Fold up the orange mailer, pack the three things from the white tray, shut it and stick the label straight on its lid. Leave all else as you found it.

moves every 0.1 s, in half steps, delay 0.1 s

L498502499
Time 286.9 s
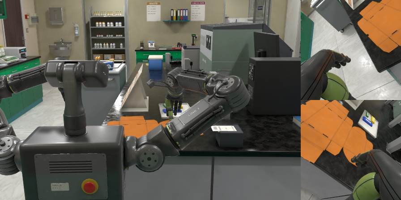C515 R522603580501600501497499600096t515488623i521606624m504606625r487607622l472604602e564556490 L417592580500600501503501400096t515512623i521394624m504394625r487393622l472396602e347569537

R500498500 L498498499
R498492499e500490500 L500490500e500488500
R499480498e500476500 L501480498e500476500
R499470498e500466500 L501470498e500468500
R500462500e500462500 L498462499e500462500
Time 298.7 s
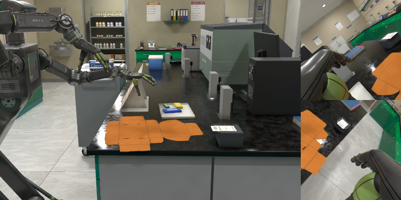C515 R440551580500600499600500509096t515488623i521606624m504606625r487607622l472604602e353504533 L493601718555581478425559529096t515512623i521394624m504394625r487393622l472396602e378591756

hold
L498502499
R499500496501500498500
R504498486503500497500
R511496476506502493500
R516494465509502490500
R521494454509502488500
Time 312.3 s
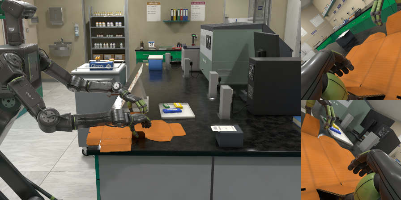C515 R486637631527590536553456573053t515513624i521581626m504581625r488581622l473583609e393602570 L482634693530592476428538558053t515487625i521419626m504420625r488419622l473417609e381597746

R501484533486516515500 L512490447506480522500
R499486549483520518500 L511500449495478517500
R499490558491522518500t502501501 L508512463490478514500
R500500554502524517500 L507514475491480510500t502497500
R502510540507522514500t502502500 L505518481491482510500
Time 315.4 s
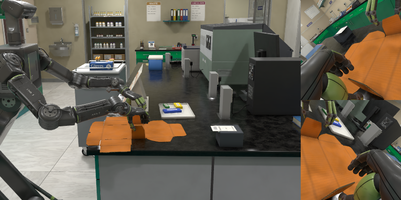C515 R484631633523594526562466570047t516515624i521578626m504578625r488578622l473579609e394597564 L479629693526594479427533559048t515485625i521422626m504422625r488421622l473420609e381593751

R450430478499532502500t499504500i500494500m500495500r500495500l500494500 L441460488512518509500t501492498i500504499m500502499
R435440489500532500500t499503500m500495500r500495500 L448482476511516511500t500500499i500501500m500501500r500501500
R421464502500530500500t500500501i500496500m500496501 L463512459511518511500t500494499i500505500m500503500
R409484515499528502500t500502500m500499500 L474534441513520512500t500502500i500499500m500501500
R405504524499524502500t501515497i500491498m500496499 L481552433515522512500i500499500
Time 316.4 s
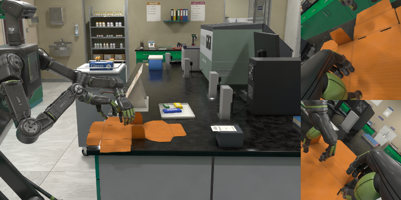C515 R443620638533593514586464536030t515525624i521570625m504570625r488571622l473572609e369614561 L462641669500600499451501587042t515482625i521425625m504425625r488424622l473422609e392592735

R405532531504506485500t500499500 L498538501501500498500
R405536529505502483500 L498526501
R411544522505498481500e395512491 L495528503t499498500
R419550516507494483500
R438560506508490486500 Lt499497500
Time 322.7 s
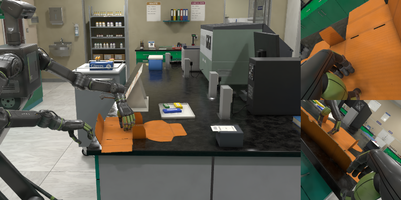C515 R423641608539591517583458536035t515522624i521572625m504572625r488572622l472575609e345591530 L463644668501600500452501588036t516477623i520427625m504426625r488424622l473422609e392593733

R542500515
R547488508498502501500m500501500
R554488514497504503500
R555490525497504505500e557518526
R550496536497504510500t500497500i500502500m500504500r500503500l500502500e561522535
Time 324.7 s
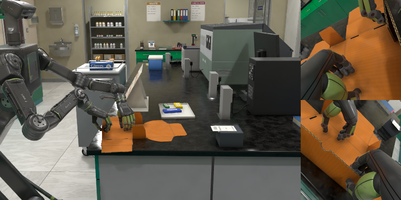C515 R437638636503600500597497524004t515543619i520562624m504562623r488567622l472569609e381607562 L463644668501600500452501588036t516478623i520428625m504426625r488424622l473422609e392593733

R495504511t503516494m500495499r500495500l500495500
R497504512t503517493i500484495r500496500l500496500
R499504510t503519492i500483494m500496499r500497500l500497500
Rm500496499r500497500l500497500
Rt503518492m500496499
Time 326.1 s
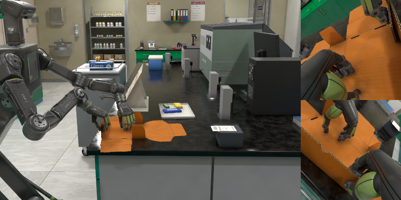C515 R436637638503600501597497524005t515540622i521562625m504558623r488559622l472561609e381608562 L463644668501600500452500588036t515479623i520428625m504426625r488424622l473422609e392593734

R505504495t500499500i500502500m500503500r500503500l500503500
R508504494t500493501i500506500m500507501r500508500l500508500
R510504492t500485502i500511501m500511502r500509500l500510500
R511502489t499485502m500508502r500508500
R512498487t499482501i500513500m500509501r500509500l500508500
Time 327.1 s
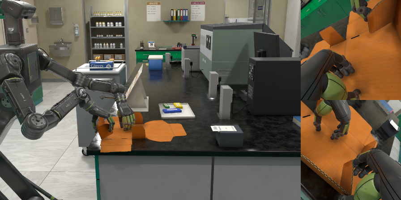C515 R441635631503600501597497525055t515510624i521581625m504578625r488578622l473580609e381604557 L463644669501600500452500588036t515479623i520428625m504426625r488424622l473422609e392593734

R501478465i500498500
R501476465501498498500t500501500i500499500m500501500r500502500l500502500
R514482464506490493500i500499500e485468455
R526492464511478489500l500501500
R531496463512474485500
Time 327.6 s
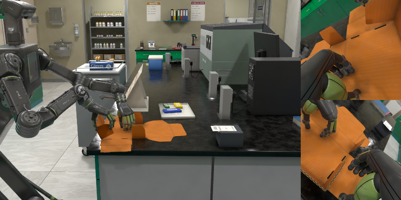C515 R443629621507600504595492530052t515513624i521581625m504580625r487581622l473583609e377596545 L463644668501600500452500588036t515479623i520428625m504426625r488424622l473422609e392593733

R528496464513474483500
R526498464515472483500
R527498462514472485500
R527500462515474483500
R526502464515474483500
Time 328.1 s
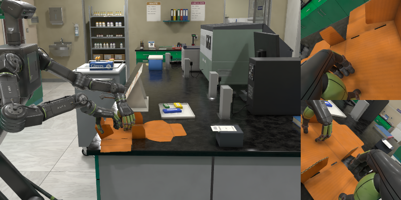C515 R451628611518596519582474552052t515513624i521581625m504580625r487581622l473583609e370585533 L463644668501600500452500588036t515479623i520428625m504426625r488424622l473422609e392593734

R521506466512478487500
R518508470509482488500
R517512474509484488500
R517516474509484488500
R515520475509480488500
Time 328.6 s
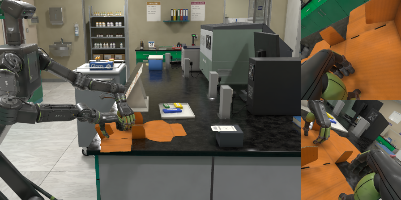C515 R457630603525591533566459563052t515513624i521581625m504580625r487581622l473583609e369581530 L463644668501600500452500588036t515479623i520428625m504426625r488424622l473422609e392593734

R515524475510478486500
R518526472511476482500
R519528468513474483500
R520530464513474483500
R518528470511476482500
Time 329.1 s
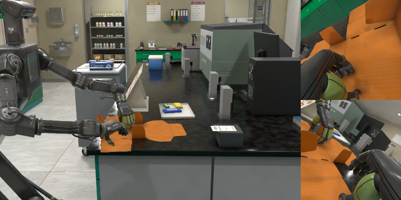C515 R461637595528583549545444569052t515513624i521581625m504580625r487581622l473583609e369596540 L463644668501600500452500588036t515479623i520428625m504426625r488424622l473422609e392593734

R510516484507486489500
hold
hold
hold
R494510509498502499500
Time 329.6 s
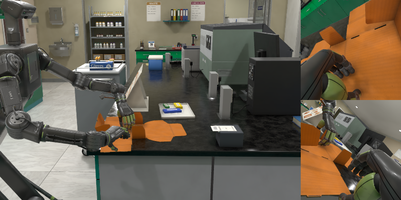C515 R463639592528578555536438570052t515513624i521581625m504580625r487581622l473583609e372599544 L463644668501600500452500588037t515479623i520428625m504426625r488424622l473422609e392593734

R487516517498504499500
R489520518
R495518517e499504504
R499512520e503502503
R501502521
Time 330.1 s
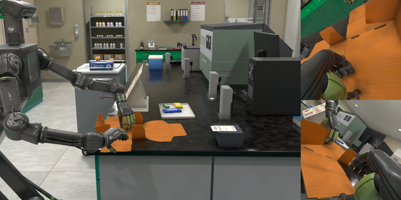C515 R461643597530579554537438570053t515512624i521581625m504580625r487581622l473583609e370600544 L463644668501600500452500588037t515479623i520428625m504426625r488424622l473422609e392593733

R498494516
R497490512t502503500
R499482510t503505500
R499474510t504506500
R498468514t505508501
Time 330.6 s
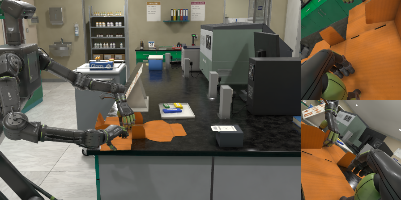C515 R461638598530579553537439570057t512508624i521581625m504580625r487581622l473583609e369599542 L463644668501600500452500588037t515479623i520429624m504426625r488424622l473422609e392593733

R497464520t506509501
R494462530t507510500
R495466536503498503500t508512500
R495472542t509512500
R496474540t509511500
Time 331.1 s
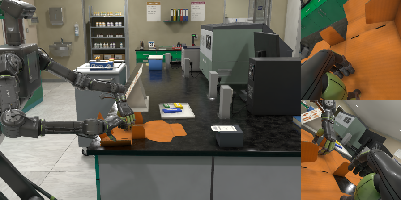C515 R460628604529579554537439570053t513512624i521581625m504580625r487581622l473583609e370595539 L463644668501600500452500588037t515479623i520429624m504426625r488424622l473422609e392593733

R495476526502500501500t508509500e502488492
R498476499t507505500e499484487
R504496462t505501500e494492490
R507524436t503499500e492504500
R508556440t501498500e496518514
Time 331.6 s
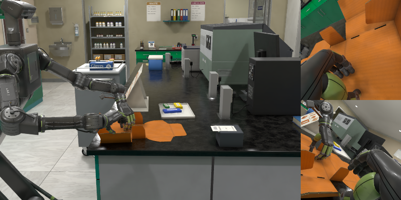C515 R460626599529579554537439570045t520520624i521581625m504580625r487581622l473583609e369593538 L463644668501600500452500588037t515479623i520428625m504426625r488424622l473422609e392593734

R507578458t497495500e502530525
R505578483t495495500e505532528
R502560501t495495500e506524522
R500534506
hold
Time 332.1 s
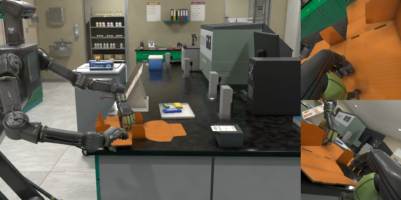C515 R461642594529579555537438569051t515514624i521581625m504580625r487581622l473583609e370600544 L463644668501600500452500588037t515479623i520428625m504426625r488424622l473422609e392593734

hold
hold
R499500518
R497500534
R496492538498500499500
R496478532498500501500
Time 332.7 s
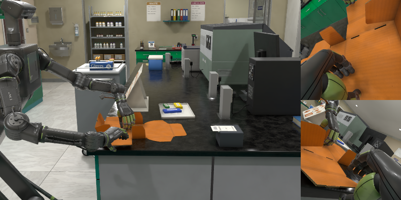C515 R460642599529579554537439570052t515513624i521581625m504580625r487581622l473583609e370600544 L463644668501600500452500588037t515479623i520428625m504426625r488424622l473422609e392593734

R495458528498498501500
R495440528499494502500
R495430534500492500500
R495428542500492500500t501501500e517468484
R494434552500492500500e522470489
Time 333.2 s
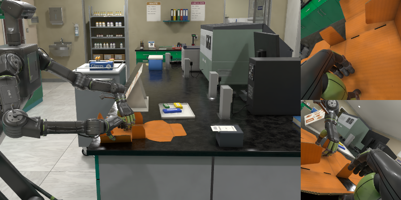C515 R459627607526580554534440572053t514512624i521581625m504580625r487581622l473583609e372593539 L463644668501600500452500588037t515479623i520428625m504426625r488424622l473422609e392593734

R492442560500492500500t501502500
R493452566500492500500t501503500
R492460570502490501500
R493470575502490501500
R494480579500492500500t501503500
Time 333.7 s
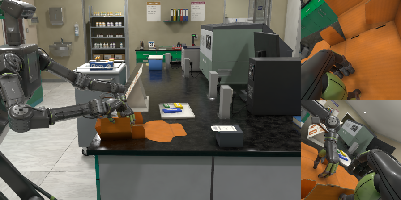C515 R457612625522580556528440575053t515513624i521581625m504580625r487581622l473583609e380590542 L463644668501600500452500588037t515479623i520428625m504426625r488424622l473422609e392593734

R493490581500492500500e536500528
R492500577500492500500
R493510564500494500500
R496514545
R501504504
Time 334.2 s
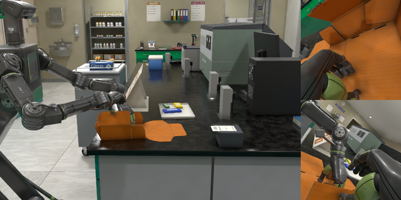C515 R455611644518580557523440577051t515514624i521581625m504580625r487581622l473583609e387592550 L463644668501600500452500588037t515479623i520428625m504426625r488424622l473422609e392593733

R503492464500502500500
R506492431500506500500
R509500413500508500500t500499500
R510512409500508500500e462492465
R511522412500508500500e465492470
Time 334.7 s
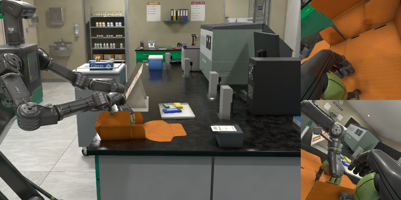C515 R457610630520580556526440576050t515515624i521581625m504580625r487581622l473583609e380590542 L463644668501600500452500588037t515479623i520428625m504426625r488424622l473422609e392593733

R510526416500508500500t500499500e467496475
R508524423500508500500e472498480
R506516454
hold
hold
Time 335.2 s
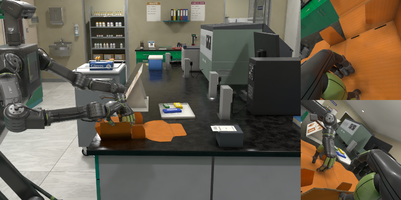C515 R459615611524580556531440574051t515514624i521580625m504580625r487581622l473583609e374589538 L463644668501600500452500588037t515479623i520428625m504426625r488424622l473422609e392593734

hold
hold
hold
R493468486490502506500t500505500i500495500m500496500r500495500l500496500 L493518504t500503501i501496501m500498501r500499500
R488438474478504511500 L493508504t500505501i501494501m500496501r500497500l500498500
R486446492479504509500t500501500i500499500m501500500l500496500 L493488504t500508501i501492501m500494501r500495500l500496500
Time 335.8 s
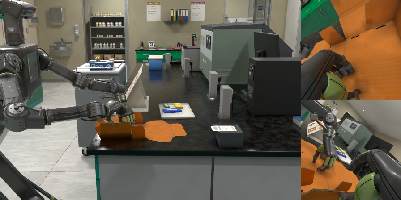C515 R458611609522583551533445576047t515516624i521578625m504578625r488579622l473581609e374582534 L463644669500600500452500588037t515479624i521428625m504426625r488424622l473422609e392593734

R485478527483502508500t500508499i500496500m501498500r500498500 L489468510t500501500i500499500m500499500r500504500l500504500
R487506563480502511500t499500500i500499500m500501500 L480456536t501488498i500507499m500505499e487482548
R491526589474502512500t500507499i500495499m500498500 L465462569499496498500t502475495i499515498m500509498
R492538599472504513500t500498500i500501500 L455468585495484495500t500497500i500501500m500501500
R493546595472506513500i500501500 L448472586492474490500t501491499i500505500m500503500
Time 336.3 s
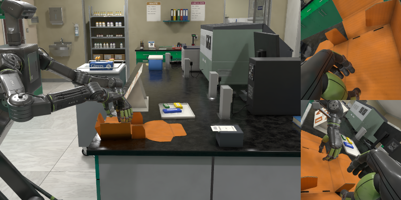C515 R455610622514594531539466585038t515522624i521573625m504576625r488576622l473578609e386578539 L457636679501600500449501586022t516467622i521433624m504429624r488427622l473425609e384591749

R495552590472506513500 L444474580491470487500t499511503i500495501m500499501
R498558586470504513500 L440478577491468487500
R499562582472504513500 L432484571490468489500
R500566579474504512500e553512589 L425488565490470489500t500504500
R502566577484502506500e538518583 L417492557491470487500
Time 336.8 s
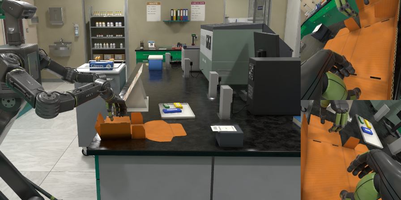C515 R454625645502600505546495589041t515519624i521575625m504575625r488576622l473578609e403582561 L441630700514599493427515567034t515477625i521428625m504428625r488427622l473425609e357587771

R502564577e522526572 L412494549491470487500
R501562573 L413500539492470490500
R502556569 L415504531492472490500
R502550546 L422514521492474490500e423464519
R499546518 L427522512492476492500e432478507
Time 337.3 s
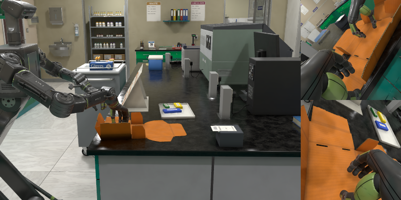C515 R455642665500600500546500589041t515519624i521575625m504575625r488576622l473578609e407589579 L419629711528596491415529544035t515478624i521428625m504428625r488427622l473425609e330577781

R500540500 L442530499494478492500e440514492
R499534498 L469540485496480493500
R497538495 L503550474494478492500
Rt500501501 L537558460492474490500
R496538493t500506500i500498500m500499500 L544550460494476490500
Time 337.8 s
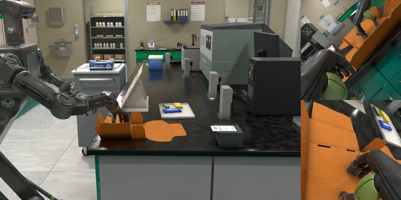C515 R455646667500600500546500589044t515516624i521574625m504575625r488576622l473578609e406591581 L411638708538592492411539523035t515478624i521428625m504428625r488427622l473425609e318596770

Rt500512499i500496500m500498500 L525526476
R496538491500502500500t501517498i500493499m500497500 L508510494
hold
Rt501516498i500494499
Rt500513499i500499500
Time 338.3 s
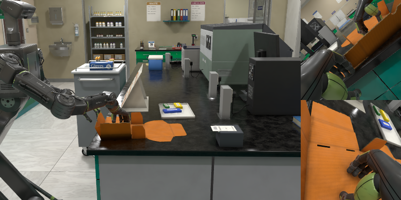C515 R455646667500600500547500588038t515517624i521568624m504573625r488576622l473578609e406591581 L415643704542591493411542515035t515478624i521428625m504428625r488427622l473425609e318603764

Rt500509500i500503501m500499500
Rt500507500i500504501m500500501 L506504502
Rt500506500 L508506502
Rt500504500i500505500m500501500
R495538495 L504504499
Rt500504501i500504501
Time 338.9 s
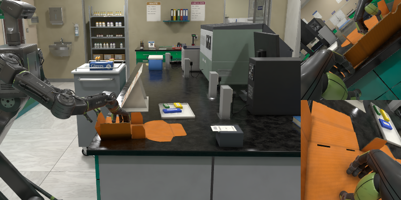C515 R455646667500600499547500588040t516517624i521571624m504573625r488576622l473578609e406591581 L416644704542591493411542515035t515478624i521428625m504428625r488427622l473425609e318604763

hold
Rt500506500i500501501
L512500501
Rt500505500i500502501 L528494503m500501500
Rt500504500i500503500 L545488504499498502500
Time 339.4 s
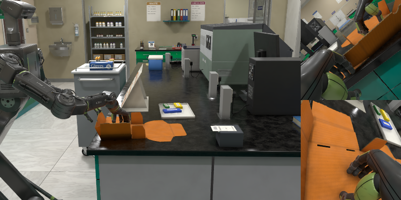C515 R455646667500600500547500588041t515517624i521571625m504574625r488576622l473578609e406591581 L419643704542591493411542515035t515478624i521428625m504428625r488427622l473425609e321604764

L556486500501496504500
L560490493501496504500m499499501
Rt500505500 L560494483500496506500
Rt500509500i500500501m500499501 L553498471502494515500t500503500i500497500m499495501r500498500l500497500
Rt500510500 L544498460504492526500m500497500e588520463
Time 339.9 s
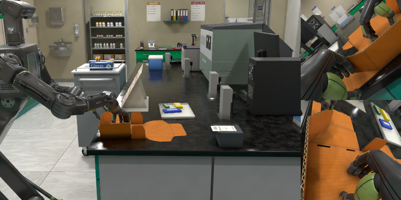C515 R455646667500600499547501588041t515517624i521571624m504574625r488576622l473578609e406591581 L433640701536593496407536511036t515479624i521428625m503428626r488427622l473425609e337609759

Rm500499500 L529496454504492532500t500505500i501493500m501495499r500495500l500495500
Rt500508499i500501500 L516494455503494534500i501494500
Rt500507500i500502500m500501500 L506494454502496532500i501495500
Rt500505500i500502500 L504492453503496528500
Ri500503500 L500494454503498521500t500497500i500501500r500502500l500502500
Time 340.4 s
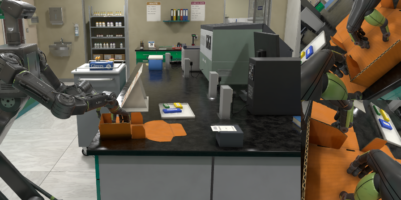C515 R455646667500600499547500588040t515517624i521571625m504573625r488576622l473578609e406590581 L436638689508600499400508506046t515483624i521421625m504423625r488422622l473420609e358613746

Rt500504500 L496498462t501491499i500505500m500502500
Ri500503501 L493502471t501482497i499510499m500505499r500505500l500505500
Rt500505500i500501501 L494504478t502472492i499515497m500508498
Rt500507500 L494502484t503469489i500516496m500508498
Ri500501500 L495502486t503477492i500512497
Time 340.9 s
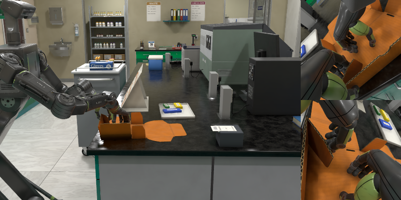C515 R455646667500600500547500588041t515516624i521571625m504574625r488576622l473578609e406591581 L433637681503600500400503506014t515461620i520434623m504430623r488427622l473425609e362615740

L497502489t502484494i500513497m500508499r500506500l500506500
Rt500506500 L498502491t502490497i500513497m500507499r500508500l500508500
Rt500507500 L497502489t502489496i500515496m500507499r500508500l500507500
Rt500508500m500500501 Lt503486495i500515495m500505500r500506500l500506500
Rt500509500 L501504490t503484494m500504500r500504500
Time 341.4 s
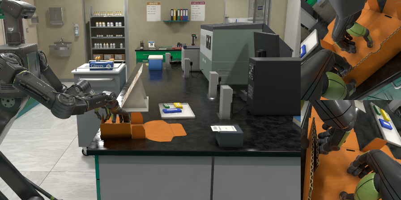C515 R455646667500600499547501588041t515516624i521571624m504574625r488576622l473578609e406590581 L432637680504600501400504505003t515458620i520439623m504440622r488436622l472434609e362615739

Lt504482493i500515495m500503500r500503500l500504500
L503506488t504481492i500516494m500504499r500503500l500503500
Rt500508499 Li500517494m500505499
Rt500507499 Lr500503500l500502500
Rt500506500m500501500 L501506490t504483493l500502500
Rt500507500 L501506490498502501500t503485494i500515495m500503499
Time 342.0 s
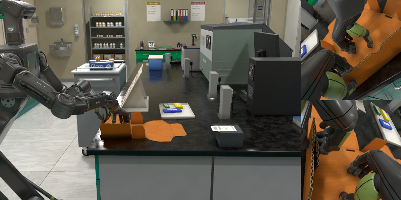C515 R456646667500600499547500588041t515516624i521571624m504573625r488576622l473578609e406591581 L432637680504600501400504505002t514458621i521439624m504442623r488441622l472439609e362615738

Rt500509500m500501500 Lt504481491i499517494m500504498
Ri500500501 Lt504479490
Rt501510499m500500501 Lt502488495i500509497m500502499
L498508491t501499500i501501500m501500500
Rt501509500 Lt501502500i501498500m500498500r500498500l500498500
Rt500507500i500501500 L501508496t501504500i501496500m500496500r500496500l500496500
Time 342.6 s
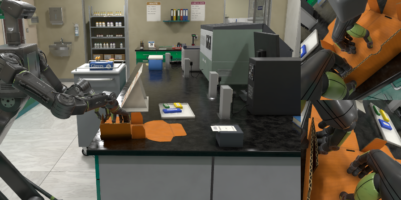C515 R455646667501600500547500588041t515516624i521571625m504574625r488576622l473578609e406591581 L432637679504600500400504505005t513460622i520438625m504442623r488442622l472440609e362616738

Rt500506500i500502500 Lt501499499i501499499m500499500r500498500l500498500
Rt500505500m499500500 L506504508t500501500i500498500m500498501r500497500l500497500
Rt500504500 L510504511t500511501i500491500m500491501r500491500l500490500
L511504511t500515502i500488501m500490502r500491500
Rt500505500 L511502513t501519501i500486500m500488501r500490500l500488500
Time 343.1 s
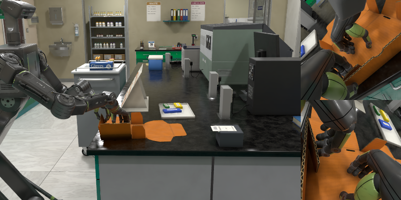C515 R455646667500600500547500588041t515517624i521572625m504574625r488576622l473578609e406591581 L433637680504600500400504506021t514469623i521431625m504435624r488434622l472431609e362615739

Rt500507500i500501500 L510498515t501515501i500489500r500492500
Rt500508500i501500500 L509494519t500507500i500494500m500493500r500492500l500494500
L510490525i500499500
Rt501509500 L508488531t500501500i500500501m500496500r500496500l501496500
L505486536
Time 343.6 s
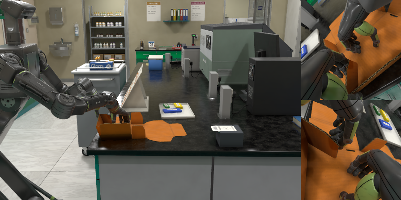C515 R455646667500600500547500588041t515516624i521572625m504574625r488576622l473578609e406591581 L435635685504600500400504506050t515485624i521418625m504423625r488422622l472421609e362613743

Rt500508500 L500482537m500498500
L497478534t500500501i500502500
Rt500507500 L505476528502506501500t500489500i500510499m500510500r500505500l500510500
Ri500501500 L524480519505520497500t500489500i500512499e515472529
Rt500506500 L538486514505532495500t500497500i500501500m500501500r500505500l500504500
